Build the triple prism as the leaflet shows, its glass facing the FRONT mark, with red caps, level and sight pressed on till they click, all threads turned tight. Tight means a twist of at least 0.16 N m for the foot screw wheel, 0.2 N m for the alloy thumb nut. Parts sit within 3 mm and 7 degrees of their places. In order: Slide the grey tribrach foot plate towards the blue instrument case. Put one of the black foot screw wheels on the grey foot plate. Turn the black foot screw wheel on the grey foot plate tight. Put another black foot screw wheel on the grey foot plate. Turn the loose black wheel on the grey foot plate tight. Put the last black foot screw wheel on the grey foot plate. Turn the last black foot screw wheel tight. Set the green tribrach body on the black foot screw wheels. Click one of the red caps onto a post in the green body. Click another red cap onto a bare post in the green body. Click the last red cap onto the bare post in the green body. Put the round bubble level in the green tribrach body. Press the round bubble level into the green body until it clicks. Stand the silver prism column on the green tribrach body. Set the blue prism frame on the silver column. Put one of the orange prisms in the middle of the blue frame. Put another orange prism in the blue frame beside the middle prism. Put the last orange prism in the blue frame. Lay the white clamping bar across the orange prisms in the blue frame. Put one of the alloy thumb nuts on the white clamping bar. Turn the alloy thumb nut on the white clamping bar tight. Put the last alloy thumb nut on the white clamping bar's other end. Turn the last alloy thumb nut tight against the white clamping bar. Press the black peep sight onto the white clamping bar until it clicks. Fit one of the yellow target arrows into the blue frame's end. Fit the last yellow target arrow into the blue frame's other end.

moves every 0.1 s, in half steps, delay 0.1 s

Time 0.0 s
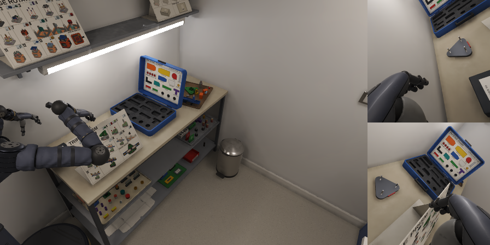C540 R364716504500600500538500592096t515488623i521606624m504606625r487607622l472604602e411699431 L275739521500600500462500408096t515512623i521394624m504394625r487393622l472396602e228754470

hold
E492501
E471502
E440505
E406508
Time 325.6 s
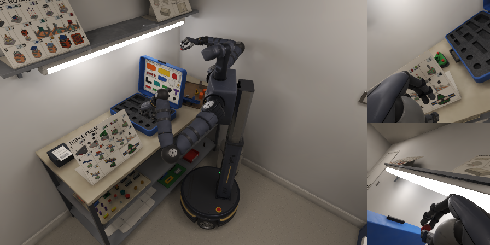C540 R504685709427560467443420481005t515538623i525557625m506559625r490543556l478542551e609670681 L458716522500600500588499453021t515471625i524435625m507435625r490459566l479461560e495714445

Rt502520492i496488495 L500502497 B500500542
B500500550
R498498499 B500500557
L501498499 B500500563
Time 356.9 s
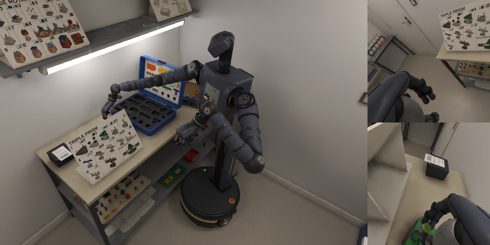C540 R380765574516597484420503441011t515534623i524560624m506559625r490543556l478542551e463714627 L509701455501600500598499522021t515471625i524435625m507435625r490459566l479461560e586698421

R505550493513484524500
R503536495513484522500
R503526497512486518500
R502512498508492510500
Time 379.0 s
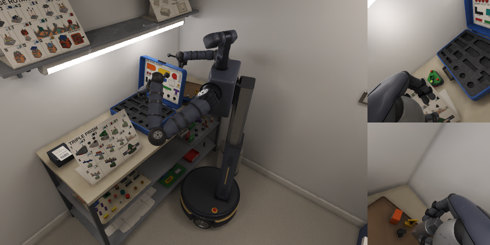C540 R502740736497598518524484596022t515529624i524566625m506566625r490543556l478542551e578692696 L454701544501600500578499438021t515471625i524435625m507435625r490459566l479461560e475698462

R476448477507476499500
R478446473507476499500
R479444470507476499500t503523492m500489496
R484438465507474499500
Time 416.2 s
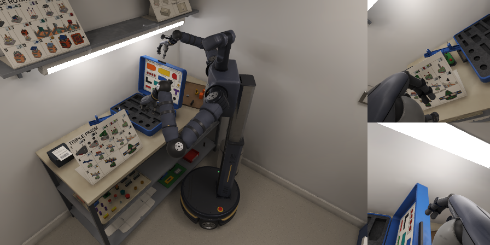C540 R469686684473596494448491585058t515510624i523583626m507583625r490540566l479539560e564674698 L459701520501600500589499455021t515471625i524435625m507435625r490459566l479461560e495698446

R498500496 L501500496 B500500486
R496500495500498500500 L501500496
hold
hold
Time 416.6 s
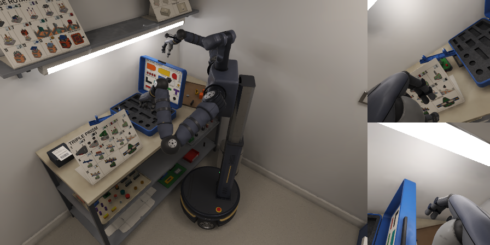C540 R473686687473596495450491586058t515510624i523583626m507583625r490540566l479539560e567675698 L458701524500600500587499452021t515471625i524435625m507435625r490459566l479461560e492698447

hold
hold
R505506521501506498500
R508512540502514497500
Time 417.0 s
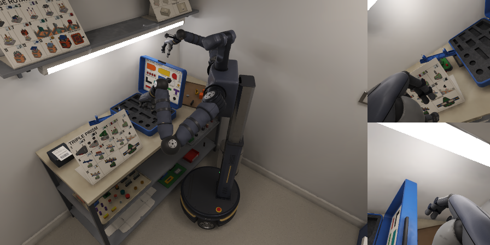C540 R473687687473596495450491586058t515510624i523583626m507583625r490540566l479539560e567675698 L458701524500600500588499452021t515471625i524435625m507435625r490459566l479461560e492698447

R512522558502522497500
R513532567504526495500
R513538571503526492500
R512542568503524492500
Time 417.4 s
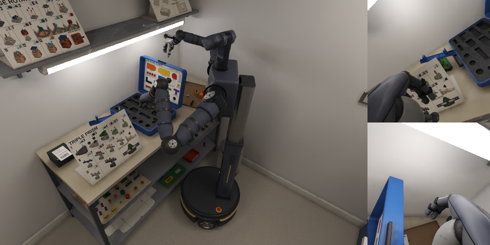C540 R475692700476597501465490593058t515510624i523583626m507583625r490540566l479539560e570674698 L458701524500600500588500452021t515471625i524435625m507435625r490459566l479461560e492698447

R511550563502522494500
R511556560502522494500
R511566563503522492500
R510576564503520492500
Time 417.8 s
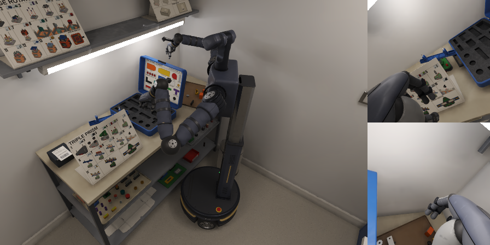C540 R478703714481598506480491598058t515510624i523583626m507583625r490540566l479539560e571675698 L458701524500600500588499452021t515471625i524435625m507435625r490459566l479461560e492698447

R511580563501516491500
R512578561500514493500
R515570558500512493500
R515560551502510494500
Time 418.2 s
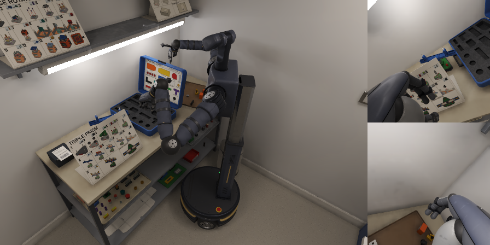C540 R481720728488599508492491599058t515510624i523583626m507583625r490540566l479539560e570677698 L458701524501600500588499452021t515471625i524435625m507435625r490459566l479461560e492698447

R514552545501506496500
R514550545499506494500
R518556553499508494500
R521566563499508494500
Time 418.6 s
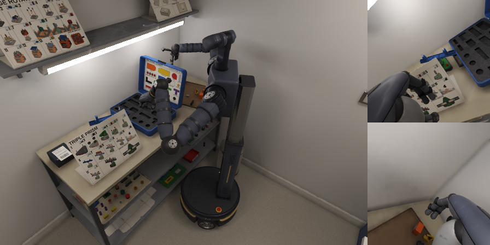C540 R484732738493599508497492600058t515510624i523583626m507583625r490540566l479539560e568679698 L458701524500600500588500452021t515471625i524435625m507435625r490459566l479461560e492698447

R527578574496508495500
R531584582495508494500
R532584578496510495500
R529580566498510496500
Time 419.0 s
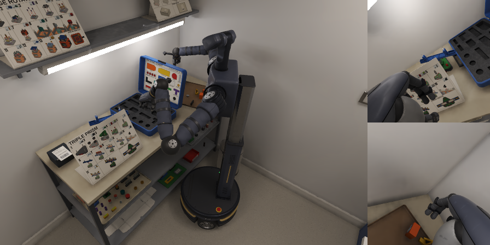C540 R490749755498600505502495600058t515510624i523583626m507583625r490540566l479539560e563685697 L458701524500600500588500452021t515471625i524435625m507435625r490459566l479461560e492698447

R525574550497506498500
R519568539497504498500e469526492
R514564528497504500500
R509560519497504500500
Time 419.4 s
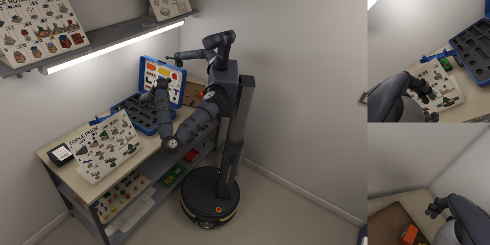C540 R495765765501600502507498600058t515510624i523583626m507583625r490540566l479539560e556691696 L458701524500600500588500452021t515471625i524435625m507435625r490459566l479461560e492698447

R507556510
R502544504499500502500
R502526501499500502500
hold
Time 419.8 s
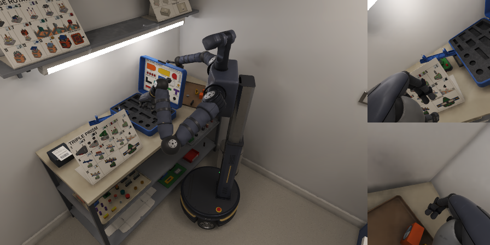C540 R497776767500600500508500600058t515510624i523583626m507583625r490540566l479539560e552697694 L458701524501600500588499452021t515471625i524435625m507435625r490459566l479461560e492698447

hold
hold
hold
R498518499
R500538497500502500500t500502500
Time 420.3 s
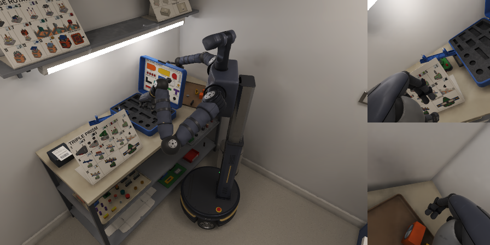C540 R497776767500600500508500600058t515510624i523583626m507583625r490540566l479539560e552697693 L458701524501600500588499452021t515471625i524435625m507435625r490459566l479461560e492698447

R501548498t500507500i500498500m500498500l500500499
R500544500t500505500i500497500m500497500l501500500
R501526498t500511500i500489500m500488500
R501508498t500504500i500488500m500488500
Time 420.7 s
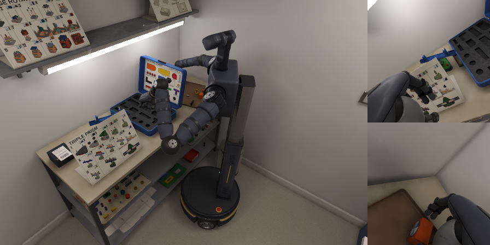C540 R497786766500600499509501600051t515515624i523581626m507581625r490540566l479539560e547703691 L458701524501600500588499452021t515471625i524435625m507435625r490459566l479461560e492698447

Rt500503500i500495500m500495500
Rt500506499i500497499m499497499
Rt502525494i499491498m499491497r500500498l500500498
Rt504538487i498483495m499483493r500500497l500500497
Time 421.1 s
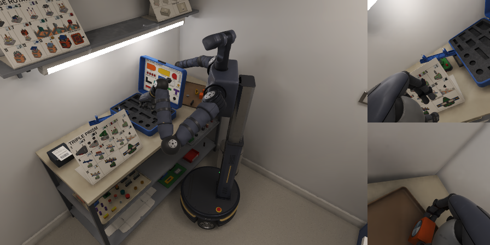C540 R497786766500600500509500600041t515518624i524574625m506574626r490540566l479539560e547703691 L458701524500600500588499452021t515471625i524435625m507435625r490459566l479461560e492698447

Rt504539486i498481495m499481493
R500496500i498480495m500480493r500500497l501500497
R500482500501498498500t503535488i499481495m500482494r500500497
R497462498502496494500t503532490i499483496m500483495l501501498
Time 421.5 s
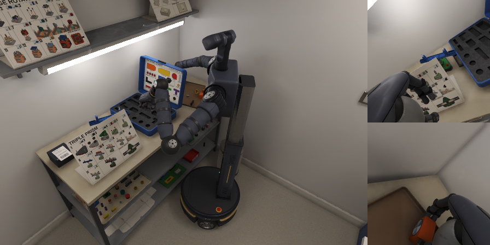C540 R497786766500600500509500600038t515521624i523574625m506574625r490540562l479539556e548702691 L458701524501600500588499452021t515471625i524435625m507435625r490459566l479461560e492698447

R489436492501490486500t502528492i499485497m499485496r500500497l500500498
R479412485500484480500t502524493i498487497m499487496l500500498
R466396472498478479500t501521495i498489498m499489497r500501497l500500498
R458388459497474480500t501518496i499490498m500490497l500501498
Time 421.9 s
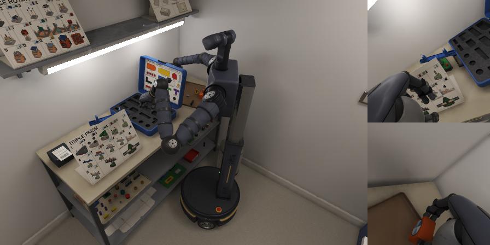C540 R494771764511599501500499600038t515520624i524574625m506574626r490540559l479539554e551694694 L458701524501600500588499452021t515471625i524435625m507435625r490459566l479461560e492698447

R455388450496470485500t501517496r500501498
R458390445498468489500i499491498m500491497r500501498l500501499
R466396438500466493500t501520496i499490498m499490497l500501499
R471400434502464494500t502523495i499488498m499488497r499501499
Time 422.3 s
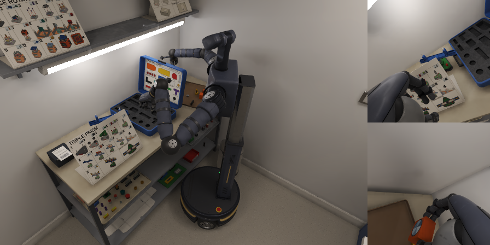C540 R485747754521598504478501597039t515520624i524574625m507574625r490541557l479540552e556686697 L458701524501600500588499452021t515471625i524435625m507435625r490459566l479461560e492698447

R477402429502462497500t502526494i499487498m499487496r499502499l500501499
R481400424503460500500t502526493
R486398418503458502500t502525493
R491400414505456504500t502523494i498488497m500488496
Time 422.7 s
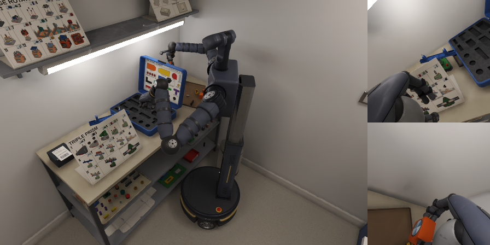C540 R481728741521597512455499589039t515520624i524573626m506573626r490543556l478542551e562681698 L458701524501600500588499452021t515471625i524435625m507435625r490459566l479461560e492698447

R492400412507458508500
R493400411508458513500t502521495i499489498m500489497
R493404408507458515500i499490498
R492408405507460515500
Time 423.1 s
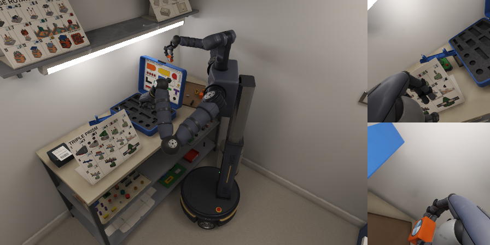C540 R479705720508597524427489568039t515520624i524573626m507573626r490543556l478542551e574673697 L458701524501600500588499452021t515471625i524435625m507435625r490459566l479461560e492698447

R488414402504462515500t501521495
R481422397501464516500
R475434392498466513500
R468446388495470511500
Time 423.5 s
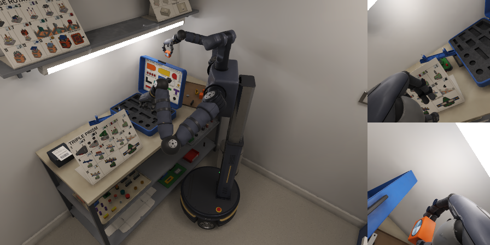C540 R475687699490596527413478545039t515520624i524573626m507574626r490543556l478542551e573672697 L458701524501600500588499452021t515471625i524435625m507435625r490459566l479461560e492698447

R465460388491474506500e436510503 Le500502500
R469470393490476500500
R477478416492482497500
R487490443494490495500
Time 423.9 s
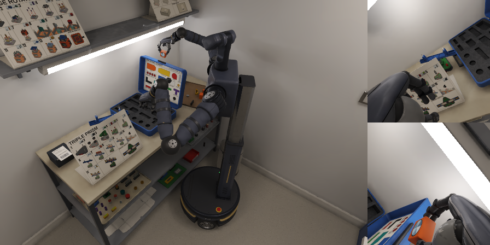C540 R469679676483597520407478529039t515520624i524573626m507574626r490543556l478542551e559674698 L458701524501600500588499452021t515471625i524435625m507435625r490459566l479461560e492698447

R496494472
R501498491498498499500
hold
hold
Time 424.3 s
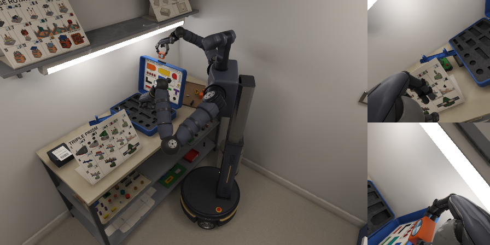C540 R468678671485597517406480527039t515520624i524573626m507574626r490543556l478542551e556674697 L458701524501600500588499452021t515471625i524435625m507435625r490459566l479461560e492698447

hold
B500500507
B500500521
R500498497 B500500537
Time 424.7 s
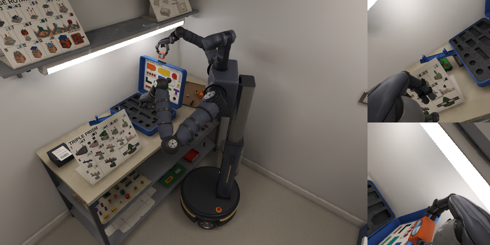C540 R467678670484597517405480526039t515520624i524573626m507574626r490543556l478542551e556674697 L458701524501600500588499452021t515471625i524435625m507435625r490459566l479461560e493698447

L501500496 B500500550
R498498493 L501500493 B500500560
R497498495 B500500568
B500500573
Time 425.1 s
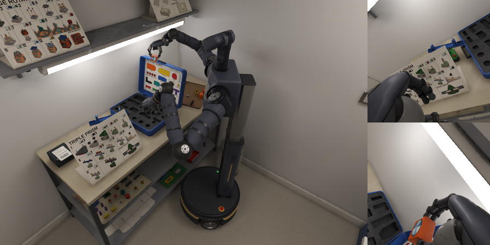C540 R452678655482597514403480513039t515520624i524573626m507574626r490543556l478542551e536674693 L464701508501600500594499465021t515471625i524435625m507435625r490459566l479461560e509698437

B500500574
B500500571
B500500565
B500500557
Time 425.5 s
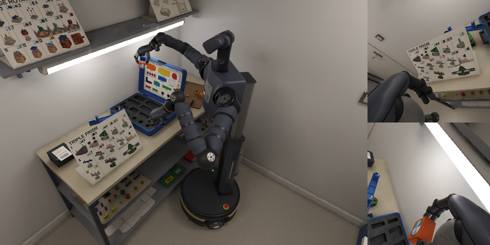C540 R432678622479597510403480489039t515520624i524573626m507574626r490543556l478542551e501675679 L479701483501600500599499488021t515471625i524435625m507435625r490459566l479461560e543698424

B500500546
R502500504 B500500533
L499500503 B500500518
hold
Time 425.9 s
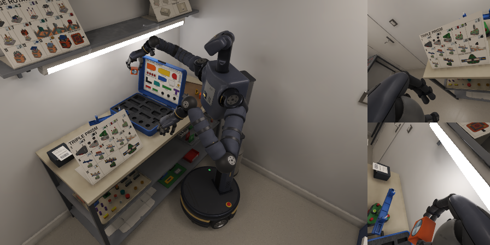C540 R425678604478597508405480477039t515520624i524573626m507574626r490543556l478542551e489675670 L489701471500600500600500501021t515471625i524435625m507435625r490459566l479461560e557698421

R501498506498500501500 L498500505
hold
hold
hold
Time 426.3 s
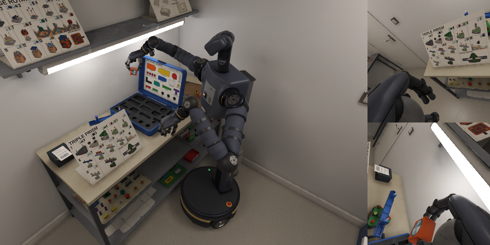C540 R425678604478597507405480477039t515520624i524573626m507574626r490543556l478542551e490674671 L489701472501600500600499501021t515471625i524435625m507435625r490459566l479461560e556698422

hold
R488494492500498496500
R472492486502496490500
R460496479502494486500
